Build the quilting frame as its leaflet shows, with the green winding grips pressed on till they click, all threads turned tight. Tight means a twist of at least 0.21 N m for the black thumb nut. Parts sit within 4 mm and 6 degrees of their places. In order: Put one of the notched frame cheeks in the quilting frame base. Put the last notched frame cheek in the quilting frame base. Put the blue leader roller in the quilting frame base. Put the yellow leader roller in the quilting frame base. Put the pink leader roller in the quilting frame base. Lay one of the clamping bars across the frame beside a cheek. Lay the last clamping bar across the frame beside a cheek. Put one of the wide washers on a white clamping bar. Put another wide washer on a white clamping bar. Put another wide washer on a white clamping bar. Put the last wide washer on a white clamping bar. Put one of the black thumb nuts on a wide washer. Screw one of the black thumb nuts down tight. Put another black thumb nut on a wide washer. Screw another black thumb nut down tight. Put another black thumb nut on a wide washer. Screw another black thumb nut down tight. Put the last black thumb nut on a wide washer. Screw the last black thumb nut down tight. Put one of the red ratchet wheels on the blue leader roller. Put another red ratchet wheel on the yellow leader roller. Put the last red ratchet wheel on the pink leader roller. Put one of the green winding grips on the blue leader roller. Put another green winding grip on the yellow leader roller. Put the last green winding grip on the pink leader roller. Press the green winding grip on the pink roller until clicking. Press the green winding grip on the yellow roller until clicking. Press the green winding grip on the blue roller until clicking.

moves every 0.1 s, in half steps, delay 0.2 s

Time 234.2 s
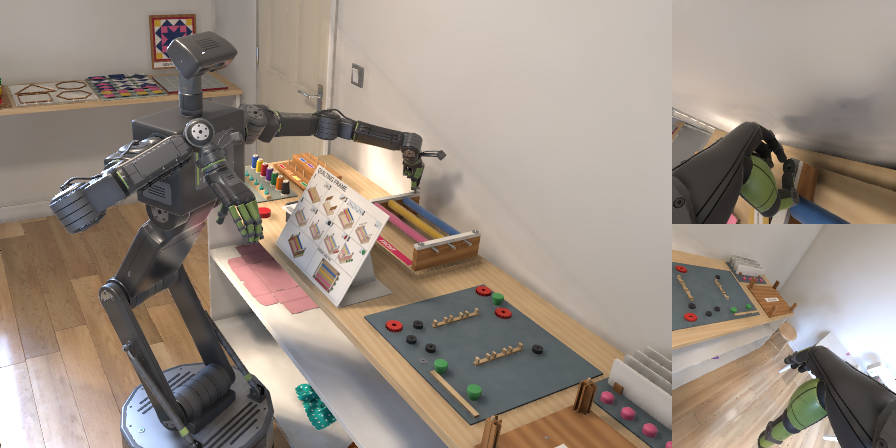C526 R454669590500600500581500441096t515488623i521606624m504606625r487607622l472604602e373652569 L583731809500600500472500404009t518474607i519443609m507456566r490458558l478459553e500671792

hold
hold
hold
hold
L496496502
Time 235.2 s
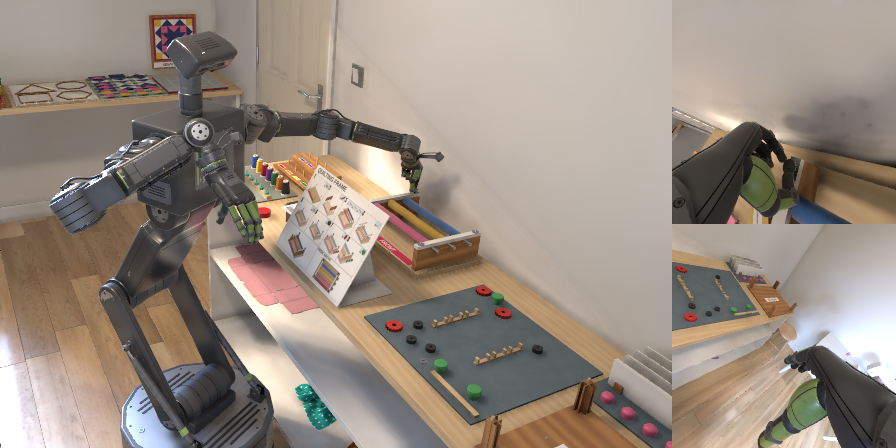C526 R454669590500600500581500441096t515488623i521606624m504606625r487607622l472604602e373652569 L583733810500600500472500404009t518474607i519443609m507456566r490458558l478459553e499672793

L496502502
L497504499
L497506499
L497506499
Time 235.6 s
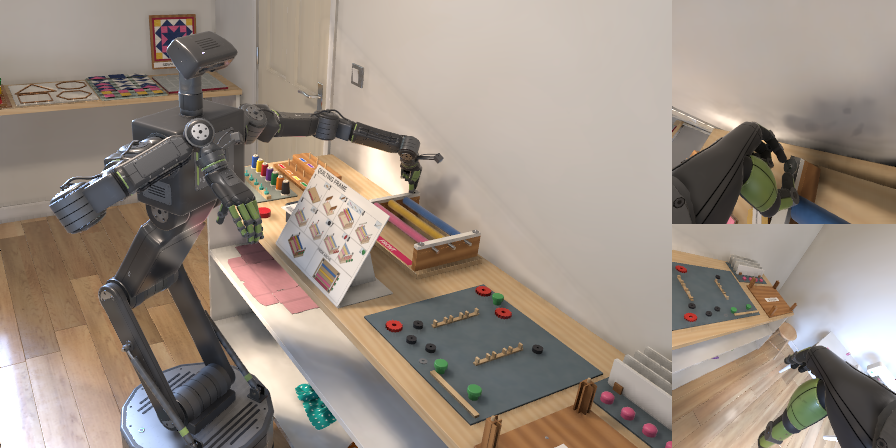C526 R454669590500600500581500441096t515488623i521606624m504606625r487607622l472604602e373652569 L582734811500600500472500404009t518474607i519444608m507456566r490458558l478459553e499672793

L497506499
L497506499
L497496499
Lt499497499m500500499r500500499
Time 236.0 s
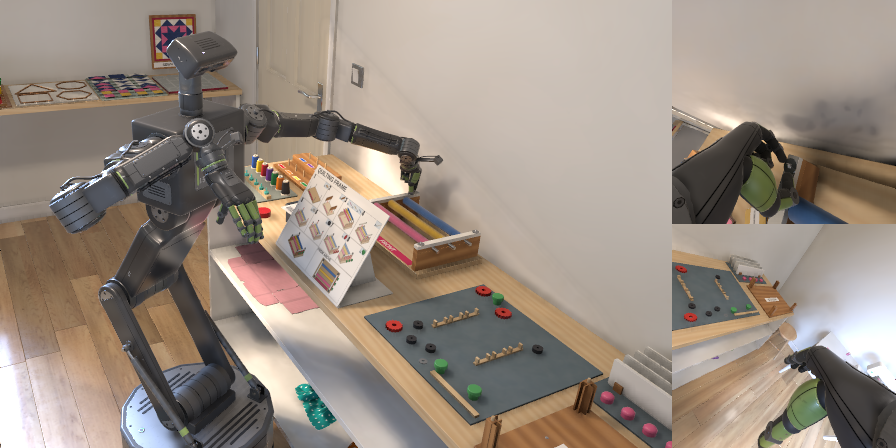C526 R454669590500600500581500441096t515488623i521606624m504606625r487607622l472604602e373652569 L582736811501600500472500404009t518474607i519444608m507456566r490458558l478459553e499673792

Lt499497498
hold
Lt499498498l500500499
hold
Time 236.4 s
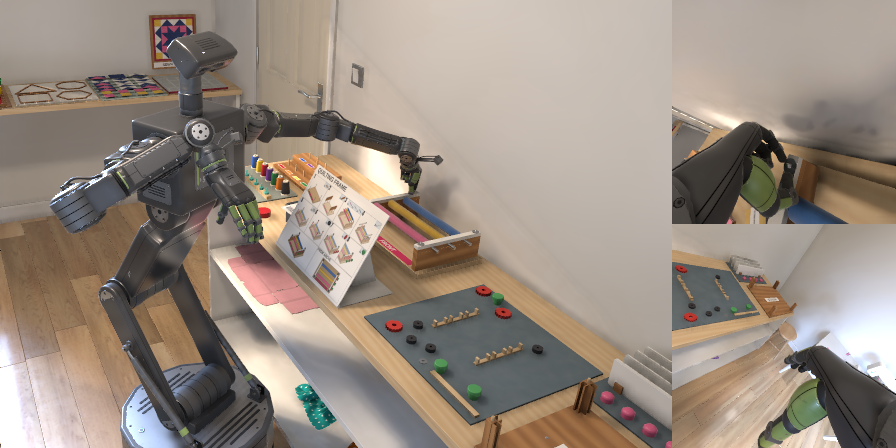C526 R454669590500600500581500441096t515488623i521606624m504606625r487607622l472604602e373652569 L582735811500600500472500404009t517473607i519443608m507456565r490458558l478459553e499673792

hold
Lt500499499i500502499
Lt500501500i500499500l500500501
Lt500503500i500497500
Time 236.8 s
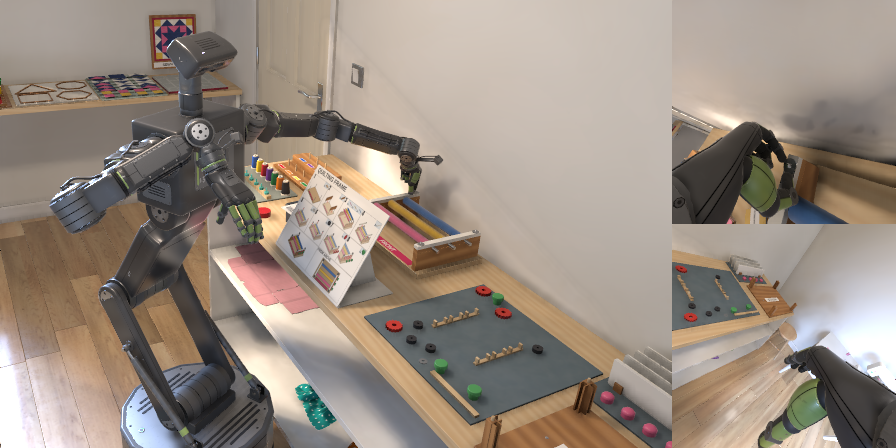C526 R454669590500600500581500441096t515488623i521606624m504606625r487607622l472604602e373652569 L582735811500600500472500404009t517473607i519443608m507456565r490458557l478459552e499673792

Lt500505501i500495500
Lt500505500i499488500m500501503r500500502l501501502
Lt500500499m500500506l501501504
Lt500497499i499494499m500500506r500502506l500500503
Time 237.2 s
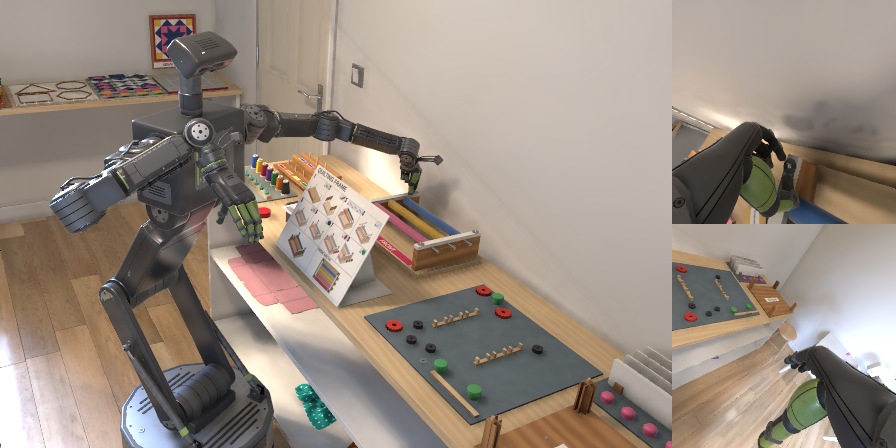C526 R454669590500600500581500441096t515488623i521606624m504606625r487607622l472604602e373652569 L582735811500600500472500404016t517478607i519438608m507456565r490458558l478459553e499673792

Lm500500506l500500503
Li499500500r500501504
Li499500500r500500502l500500502
Lr500500502
